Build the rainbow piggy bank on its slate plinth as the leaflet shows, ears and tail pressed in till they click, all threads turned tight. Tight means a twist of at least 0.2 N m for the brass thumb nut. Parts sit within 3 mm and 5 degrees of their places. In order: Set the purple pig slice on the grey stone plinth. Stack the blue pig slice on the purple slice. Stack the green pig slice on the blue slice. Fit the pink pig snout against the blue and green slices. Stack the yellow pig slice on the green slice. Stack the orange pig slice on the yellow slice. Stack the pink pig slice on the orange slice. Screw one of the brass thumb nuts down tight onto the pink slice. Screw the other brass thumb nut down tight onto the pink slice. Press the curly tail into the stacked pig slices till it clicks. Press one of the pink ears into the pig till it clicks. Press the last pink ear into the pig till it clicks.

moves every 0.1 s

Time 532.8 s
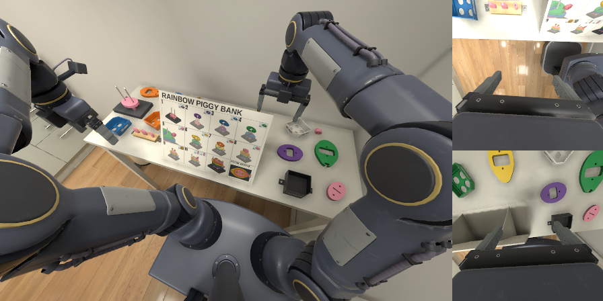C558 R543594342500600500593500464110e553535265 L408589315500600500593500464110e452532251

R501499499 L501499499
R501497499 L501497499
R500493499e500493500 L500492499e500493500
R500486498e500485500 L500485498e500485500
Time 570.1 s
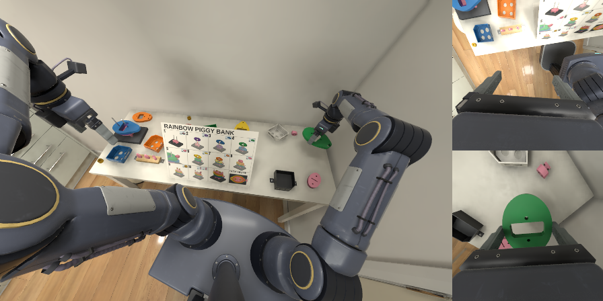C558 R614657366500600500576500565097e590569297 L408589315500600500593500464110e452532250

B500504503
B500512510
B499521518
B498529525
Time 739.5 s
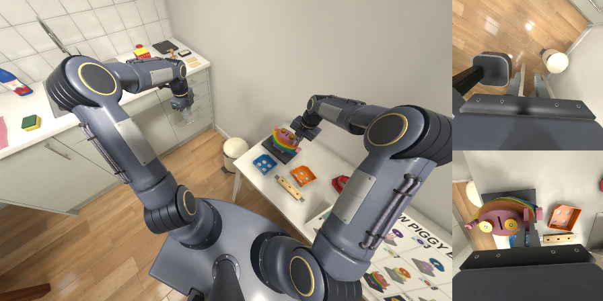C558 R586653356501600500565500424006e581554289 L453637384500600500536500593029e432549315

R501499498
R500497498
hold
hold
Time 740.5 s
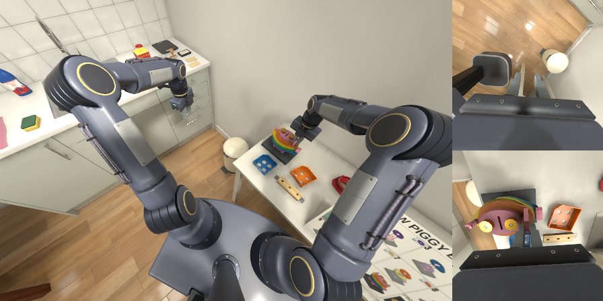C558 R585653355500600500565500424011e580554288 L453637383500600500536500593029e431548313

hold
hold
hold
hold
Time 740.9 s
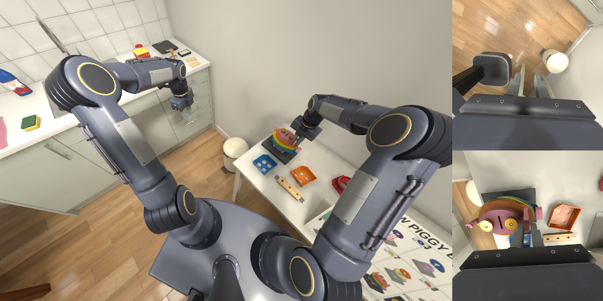C558 R585653355500600500565500424014e581554288 L453637383500600500536500593029e431548314

R501485499
R501469498
R505457493
R511456485
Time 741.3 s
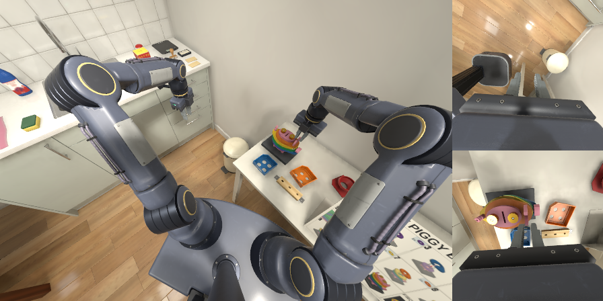C558 R586642355500600500565500424014e580550283 L453637383500600500536500593029e431548313

R520462474
R526474467
R526482468
R520487474
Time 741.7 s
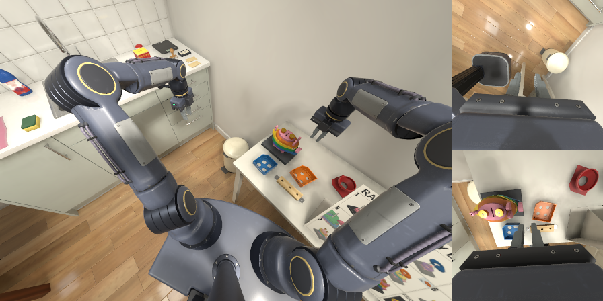C558 R594630345500600500565500424014e584543270 L453637383500600500536500593029e431548314

R510493485
R504497494
hold
hold
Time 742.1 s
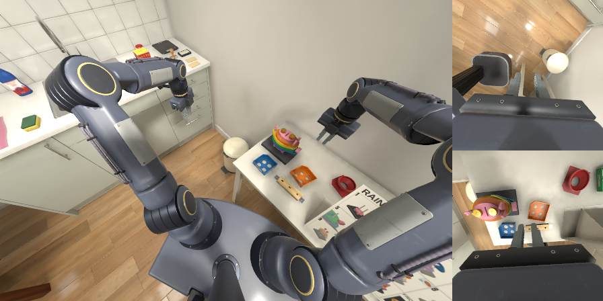C558 R598628340500600500565500424014e585542267 L453637383500600500536500593029e431549314

hold
hold
hold
hold
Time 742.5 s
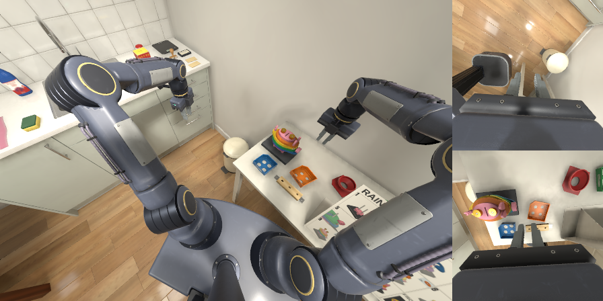C558 R598628340500600500565500424014e585542267 L453637383500600500536500593029e431548314

hold
hold
hold
hold
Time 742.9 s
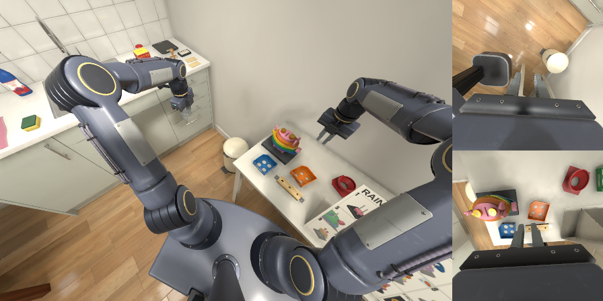C558 R598628340500600500565500424014e585542267 L453637383500600500536500593029e431548314

done
